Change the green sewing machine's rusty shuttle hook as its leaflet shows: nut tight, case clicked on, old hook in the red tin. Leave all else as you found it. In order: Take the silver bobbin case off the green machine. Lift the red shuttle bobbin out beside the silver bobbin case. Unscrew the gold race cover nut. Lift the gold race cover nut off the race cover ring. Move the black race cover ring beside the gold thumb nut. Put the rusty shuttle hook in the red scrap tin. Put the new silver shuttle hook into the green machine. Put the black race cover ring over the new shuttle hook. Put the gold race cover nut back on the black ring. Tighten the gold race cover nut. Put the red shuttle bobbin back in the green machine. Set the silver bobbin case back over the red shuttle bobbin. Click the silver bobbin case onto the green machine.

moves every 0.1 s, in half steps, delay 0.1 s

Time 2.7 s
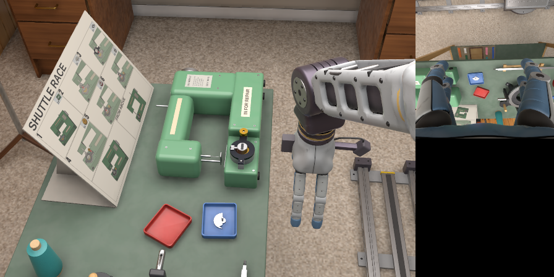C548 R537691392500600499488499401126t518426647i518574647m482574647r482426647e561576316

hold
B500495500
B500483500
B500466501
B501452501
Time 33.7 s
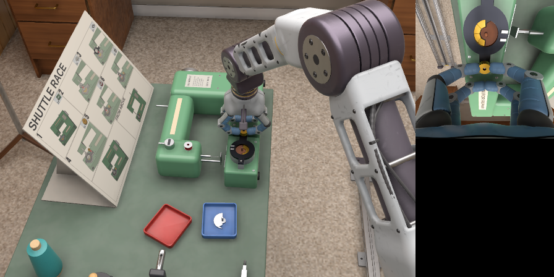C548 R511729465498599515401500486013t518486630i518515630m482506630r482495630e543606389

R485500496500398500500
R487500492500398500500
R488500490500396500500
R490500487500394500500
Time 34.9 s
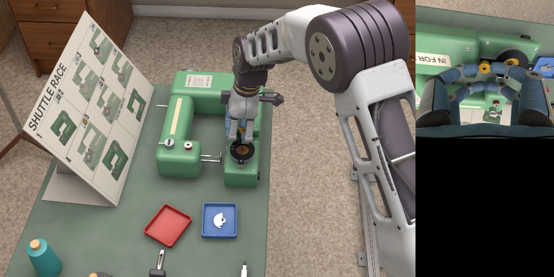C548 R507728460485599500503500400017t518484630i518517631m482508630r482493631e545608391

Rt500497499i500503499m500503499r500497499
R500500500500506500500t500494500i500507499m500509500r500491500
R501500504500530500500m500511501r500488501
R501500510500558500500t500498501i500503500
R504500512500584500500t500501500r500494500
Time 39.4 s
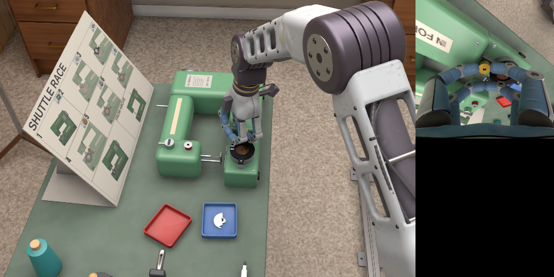C548 R507729458487599493546500411015t518485630i518515630m482506630r482494630e544609392

R500500500t500509496i500488494m500487493r500513493
hold
hold
R503500495500472500500i500487494
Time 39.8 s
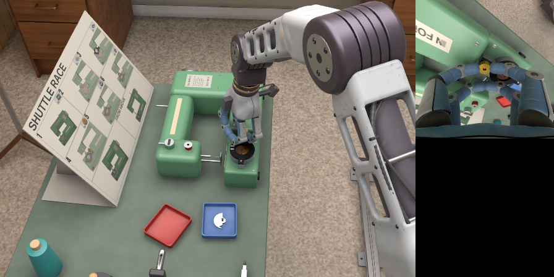C548 R507729458487599493546500411014t518486630i518515630m482506631r482494631e544609392

R505500493500442500500
R509500491500416500500
R513500490500398500500
R515502492502390500500
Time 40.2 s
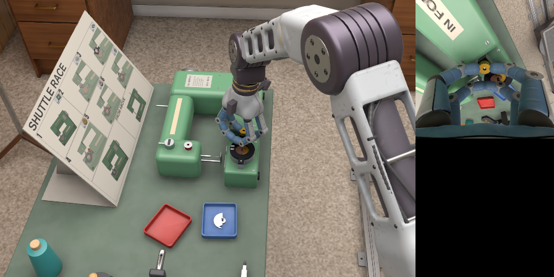C548 R509729456492599487586500449014t518486630i518515630m482506631r482494631e543611393

R518502495502388500500
R518500499500388498500
R516500502500388498500
R515500506500388500500
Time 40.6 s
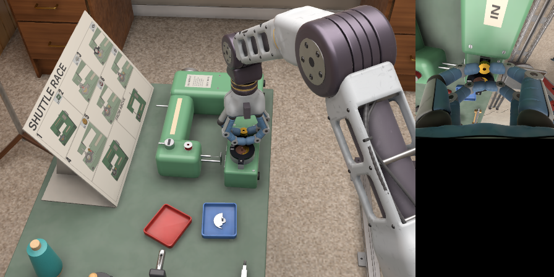C548 R513729455504599486596500528014t518485630i518515630m482506631r482494631e542612393

R515500508500388500500
R514500512500388498500
R510500515500388498500
R506500515500388500500
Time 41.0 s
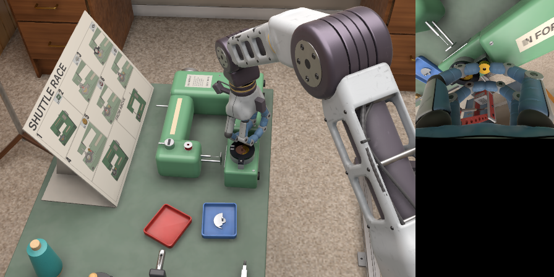C548 R516729458514599493545500590014t518485630i518515630m482506631r482494631e540611392

R504500516500388500500
R501500518502388500500
R496500517502388498500
R492500515500386498500
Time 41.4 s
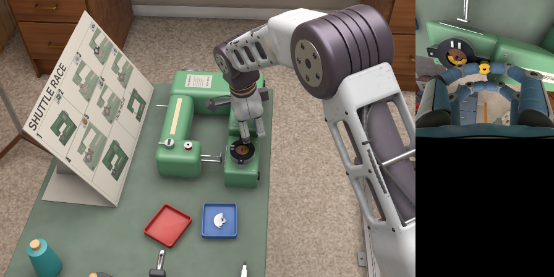C548 R516729462514599505465500594013t518486630i518515630m482506631r482494631e540609390

R490500514500386498500
R488500512500388500500
R485500508500388500500
R485500506500390500500
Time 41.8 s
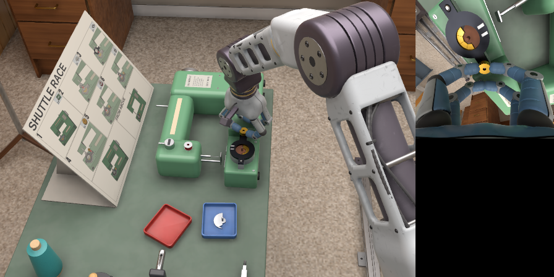C548 R513729464506599514407500538014t518486630i518515630m482506631r482494631e541607389

R484500502502392500500
R484500500502394500500
R485500496500396498500
R487500494500398498500
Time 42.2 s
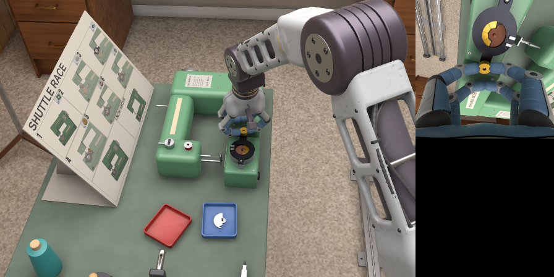C548 R510729465494599514407500462014t518486630i518515630m482506631r482494631e543606389

R489502492500398498500
R488500490500396500500
R492500487500394500500
R494500487500400500500
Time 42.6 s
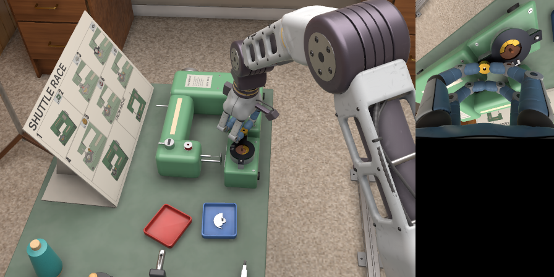C548 R507729462486599505467500406014t518486630i518515630m482506631r482494631e545607390

R496500488500414500500
R499500490502438500500t500505498i500493497m500493496r500507496
R499500496502470500500t500501500i500499500m500499500r500501500
Rt500499500i500501500m500501500r500499500
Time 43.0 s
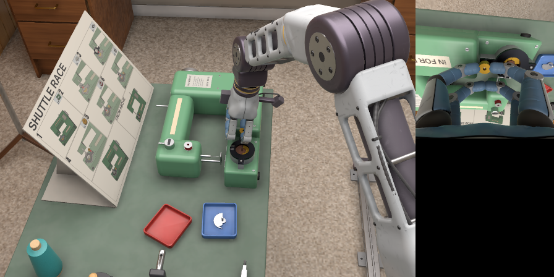C548 R507728460485599500502500400014t518485631i518515631m482506631r482494631e545608391

R500500500
Rt500499499m500501499r500499499
Rt500499499i500501499
Rt500495500i500504500m500504500r500496500
R500500502500510500500t500492500i500509500m500511500r500490500
R501500506500534500500t500495500i500507500m500512500r500488500
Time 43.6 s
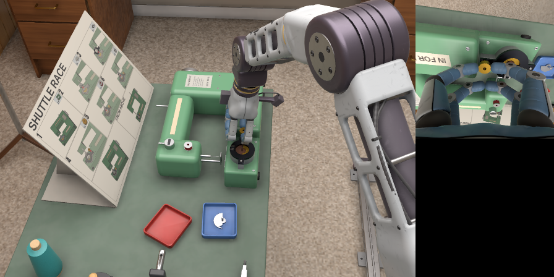C548 R507728460485599500501500400022t518481630i518519631m482509631r482491631e545608391

R501500508500562500500t500499500i500503500
R504500512500588500500t500502500i500499500
R506498513500602502500t500503500i500497500
R508498515500604502500t500502500i500497500
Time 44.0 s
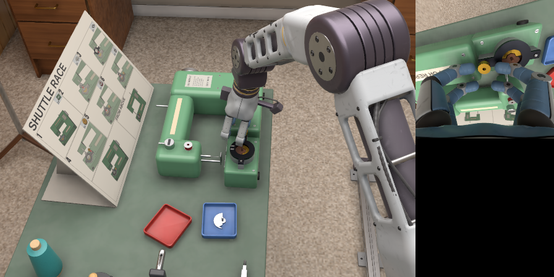C548 R507729462487599507453500412029t518479630i518523631m482520631r482480631e544606389

R512500510498602502500i500497500
R513502508498602500500
R513500506500604500500
R512500502500604500500
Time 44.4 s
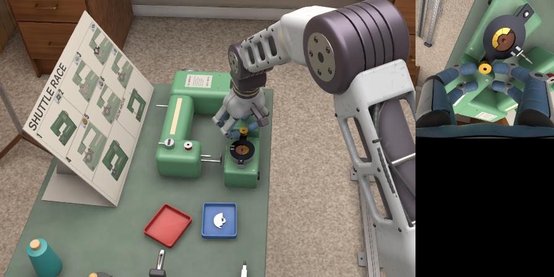C548 R511728465496599514403500476024t518480630i518520631m482520631r482480631e543606389

R516500500500606500500
R518500497500608500500
R515500494500612500500
R513500490500614502500
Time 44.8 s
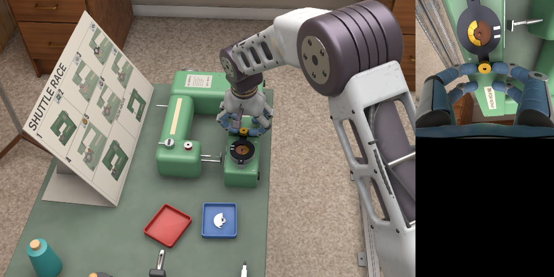C548 R514728464507599513410500543024t518480630i518520631m482520631r482480631e541607389

R510500488500614502500
R510500486500612500500
R506500485500612500500
R504502483500612500500
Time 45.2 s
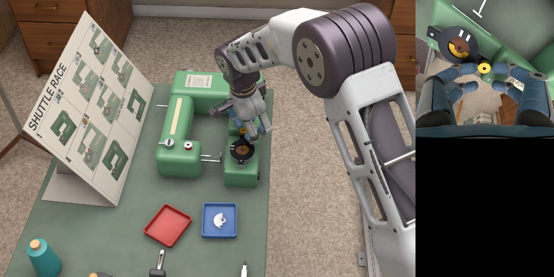C548 R516728462514599505470500595024t518480630i518520631m482520631r482480631e540609390

R500500484500612502500
R495500482498612502500
R492500485498612502500
R490502487500612500500
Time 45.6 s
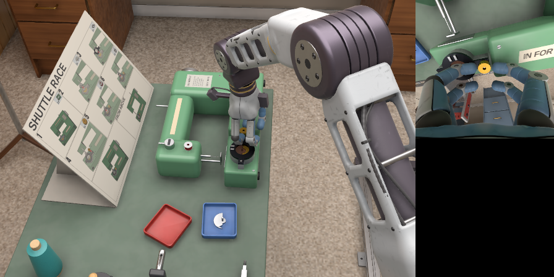C548 R516728458513599493549500587024t518480630i518520631m482520631r482480631e540611392

R488502490500614500500
R485502492500614502500
R485500494498612502500
R484500498498612502500
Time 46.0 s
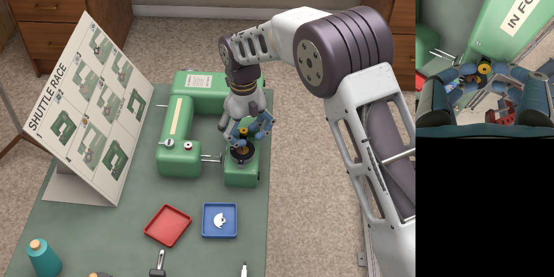C548 R513729455503599486597500522024t518480630i518520631m482520631r482480631e542612393

R484500502500612500500m500499500r500501500
R485502506500612500500t500504500i500496500m500496500r500505500
R485500508500612502500i500495500m500495500
R489500510500598502500t500504500i500495500m500495500r500505500
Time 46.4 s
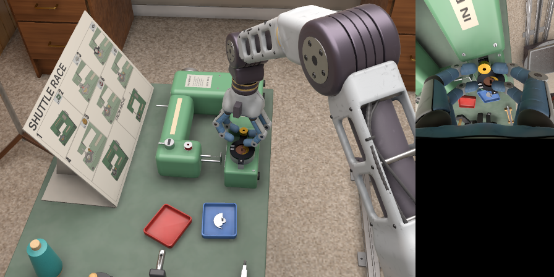C548 R509729456492599488583500444020t518482630i518518631m482518631r482482631e544610393

R493498509500580502500t500503500i500495500m500495500r500505500
R495500507500550500500t500498500i500501500m500495500r500505500
R498500502500522500500i500501500m500495500r500505500
Rm500495500r500505500
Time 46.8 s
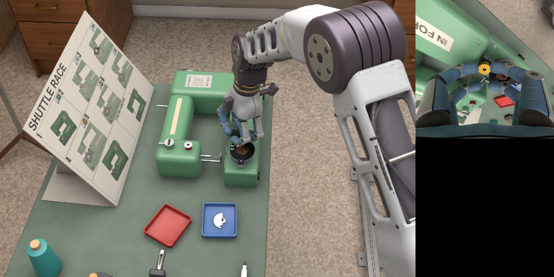C548 R507729458487599493546500411018t518483631i518517631m482512631r482488631e544609392

Rm500495500r500505500
Rm500495500r500505500
Rt500503500i500498499m500499499r500502499
Rt500507498i500492496m500495496r500506496
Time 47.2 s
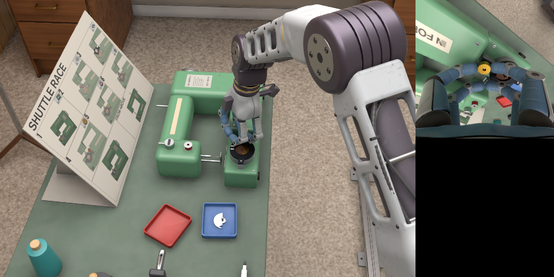C548 R507729458487599493546500411019t518482631i518517631m482507631r482493631e545609392

Rt500510496i500487494m500490493r500510493
Rt500510495i500486493m500488493r500511493
R502500498500480500500r500511493
R503500493500454500500
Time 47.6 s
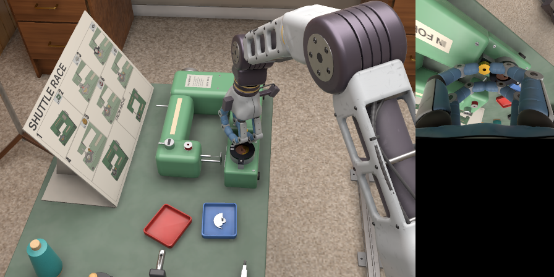C548 R507729458487599493547500412014t518485630i518514630m482506629r482494630e544609392

R507498491500424498500
R511498490500402498500
R515500492500392500500
R515500494500388500500
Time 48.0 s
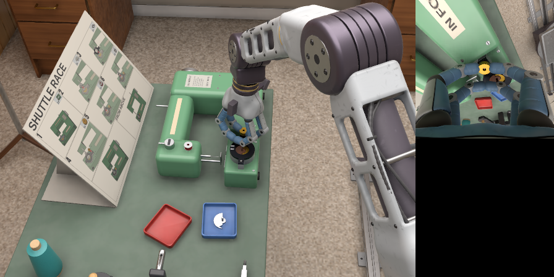C548 R509729456493599487588500453013t518485630i518514630m482506629r482494630e543611393

R518500497500388498500
R516500502500388498500
R517498504500388500500
R515498508502388500500
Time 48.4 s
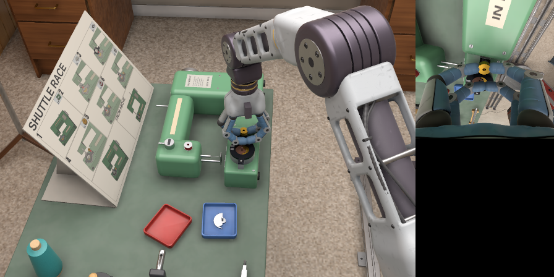C548 R513729456505599485595500532013t518485630i518514630m482506629r482494630e541612393

R514500510502388500500
R510500513500388498500
R508498515500388498500
R504500516500388500500
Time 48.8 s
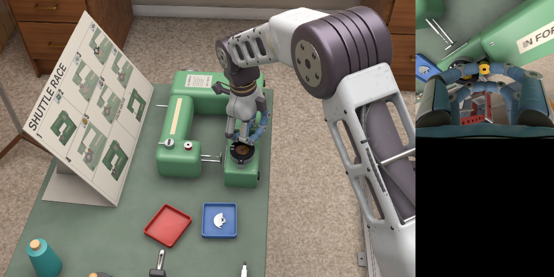C548 R516729458514599494541500591013t518485630i518514630m482506629r482494630e540611392

R502500516502386500500
R498498516502386500500
R494498517500388498500
R492500515500388498500
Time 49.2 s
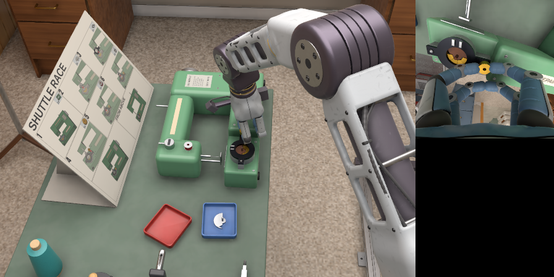C548 R516729462514599506461500592013t518485630i518515630m482506629r482494630e540609390

R490500512500388500500
R487498510500388500500
R485498506500390500500
R484498504500392500500
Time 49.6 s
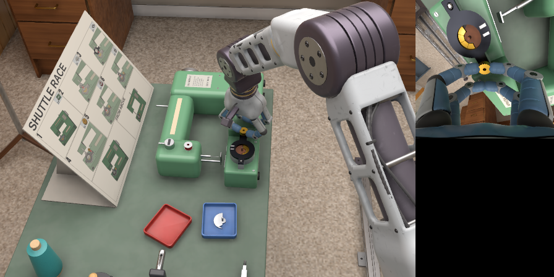C548 R513729465506599514406501534013t518485630i518515630m482506629r482494630e542607389

R484500500500394500500
R486500498500394500500
R487498494500396500500
R487500492500398500500
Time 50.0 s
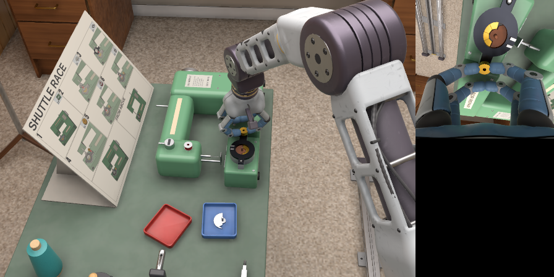C548 R509729464493599513413500451013t518485630i518515630m482506629r482494630e543606389

R488500490500396500500
R490500487500394500500
R494500487500396500500
R496500488500410500500
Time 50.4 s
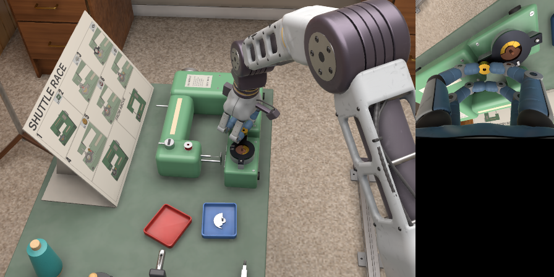C548 R507729462486599506462500408013t518485630i518515630m482506629r482494630e545607390

R499498490500430500500t500506497i500491496m500492496r500508496
R499498494500462500500t500502499i500497499m500497499r500503499
R500498498t500499500i500499500m500501500r500499500
R500498500500498500500i500500499
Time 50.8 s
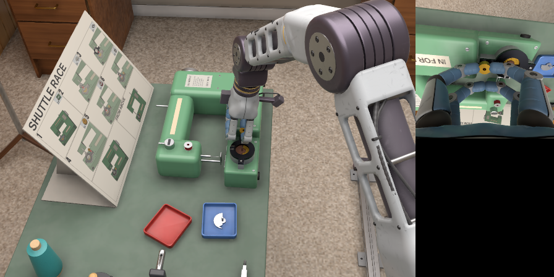C548 R507728460485599499502500400015t518485631i518515631m482506630r482494630e545608391

Rt500499499i500501499
Rm500501499r500499499
Rt500497500i500503500m500503500r500497500
R500500500500506500500t500493501i500507500m500509500r500491500
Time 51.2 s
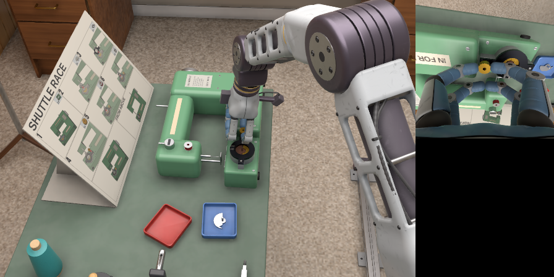C548 R507728460485599499502500400019t518483630i518517631m482508629r482492630e545608391

R501500504500530500500t500495500m500511501r500488501
R501500508500558500500t500498500i500503500
R504500512500582500500t500502500m500506501
R506500513500598500500t500502500i500498500
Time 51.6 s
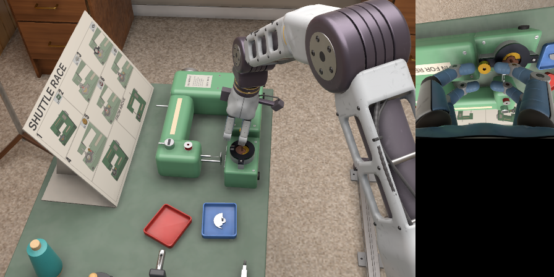C548 R507728462486599505465500406028t518478631i518522631m482519630r482481631e545607390

R508500515500604500500i500498500
R510500513500604500500i500498500
R511500508500602500500
R513500504500602502500
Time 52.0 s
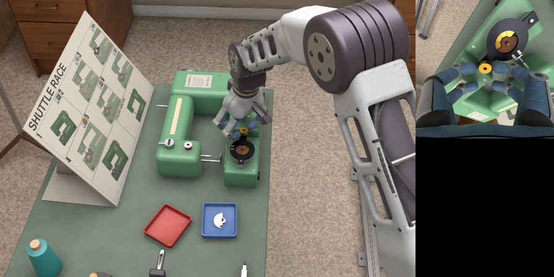C548 R510728464493599513411500455025t518480631i518520631m482520631r482480631e543606389

R515500504500604502500
R516500502500606500500
R516500498500608500500
R515500494500612500500
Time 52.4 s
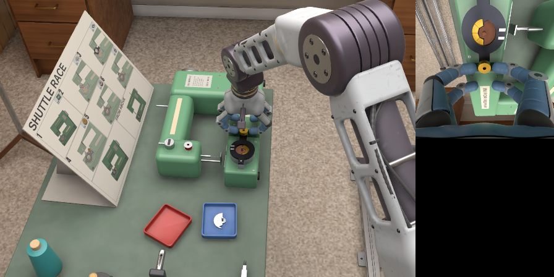C548 R513728465504599514404500530025t518480631i518520631m482520631r482480631e542607388

R515500492500614500500
R512500488500612502500
R510500486500612502500
R506500485498614500500
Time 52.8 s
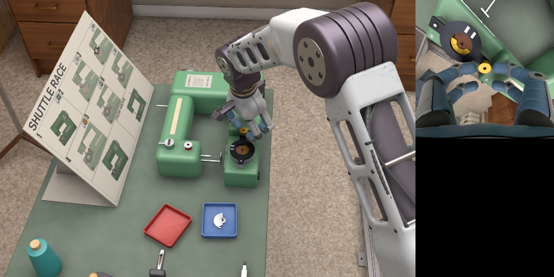C548 R516728462513599507457499590025t518480631i518520631m482520631r482480631e540608390

R502502484498614500500
R500500484500612500500
R498500484500612500500
R494500485500612502500
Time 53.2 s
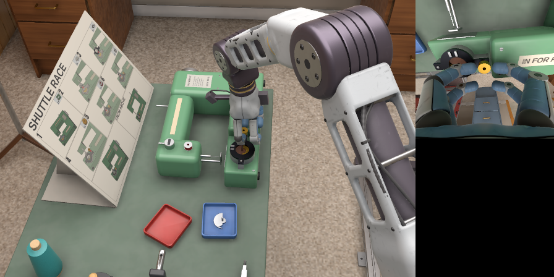C548 R516728458514599494537500593025t518480631i518520631m482520631r482480631e540611392

R490502485500612502500
R488502488500612502500
R487502492498612500500
R485500494498612500500
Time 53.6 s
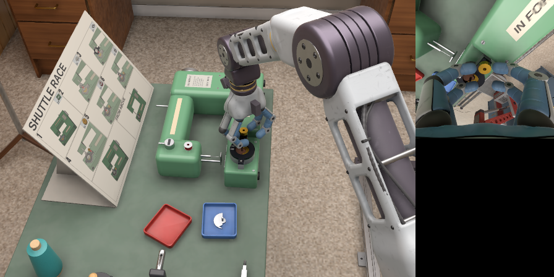C548 R514728456506599486593500537025t518480631i518520631m482520631r482480631e541612393

R484500498500612502500
R484500500500612502500
R484500504500612502500t500503500i500496500m500496500r500504500
R485502508500612500500t500505500i500495500m500495500r500505500
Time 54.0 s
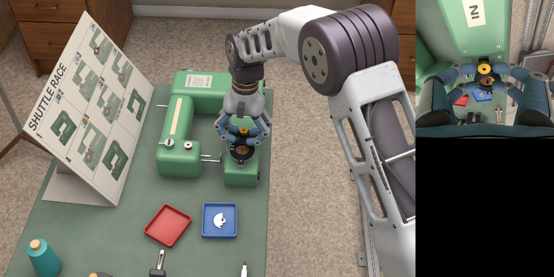C548 R510729456494599487590500457023t518480631i518520631m482520631r482481631e543611393

R487500510500604500500i500495500m500495500r500505500
R491500509500586502500t500504500i500495500m500495500r500505500
R495498507500558502500t500498500i500500499m500495500r500505500
Rm500495500r500505500
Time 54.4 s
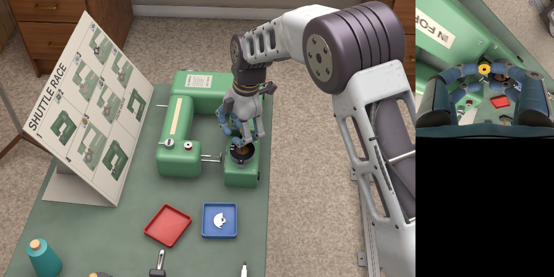C548 R507728458487599493548500412017t518484631i518516631m482513631r482487631e544609392

R500500502500506500500i500500499m500495500r500505500
Rm500495500r500505500
R500500500i500500501m500495500r500505500
Rt500502500i500499500m500499500r500501500
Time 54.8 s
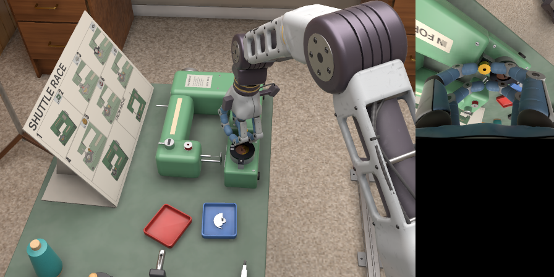C548 R507728458487599493546500411019t518482631i518517631m482507631r482493631e545609392

Rt500505498i500495497m500496497r500504497
Rt500508497i500490495m500492494r500508494
Rt500509495i500487493m500489492r500511492
Rt500508496m500490494
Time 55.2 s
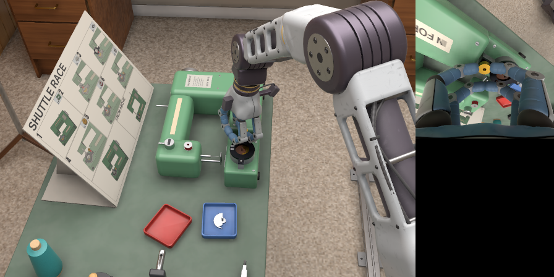C548 R507729458487599493546500411015t518485630i518515630m482506629r482494629e544609392

R500500500500496500500t500509496i500487494m500489494r500511494
R503500495500472500500
R505500493500444500500
R509500491500416498500
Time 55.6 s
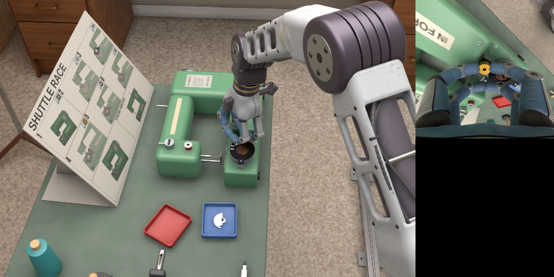C548 R508729457488599491563500422013t518485630i518515630m482506630r482494630e544610392

R513500490500398498500
R515500492500388498500
R518500495500386500500
R518500499500388500500
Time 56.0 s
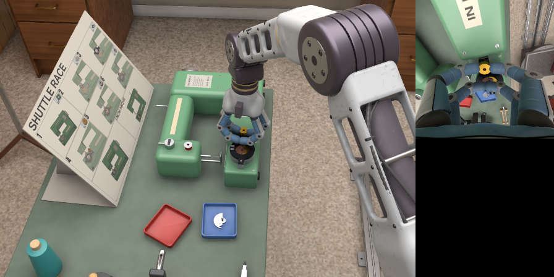C548 R512729455500599485600500499013t518485630i518515630m482506630r482494630e543611393

R518500501500388498500
R517500506500386498500
R515500508500386500500
R512500512500388500500
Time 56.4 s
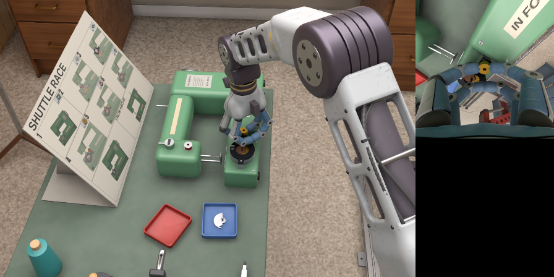C548 R515729457511599490568500573013t518486630i518515630m482506630r482494630e541612393

R510500515502388498500
R509500517502386498500
R505500518500386500500
R500500516500388500500
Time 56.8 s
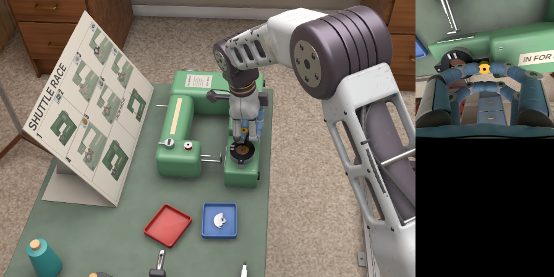C548 R517729460515599499502500600013t518486630i518515630m482506630r482494630e540610391

R496500517500388500500
R492498515502386498500
R490500514502386498500
R488500512500386500500
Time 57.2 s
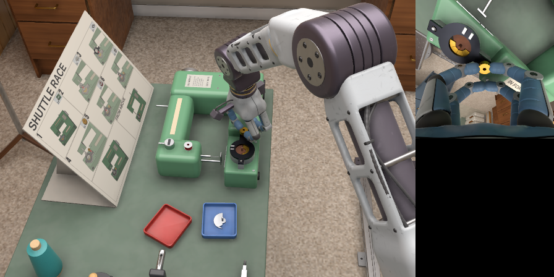C548 R515728463511599511428500569013t518486630i518515630m482506630r482494630e541608389

R485500510500388500500
R484500504500392500500
R484500502500394500500
R484500500500396500500
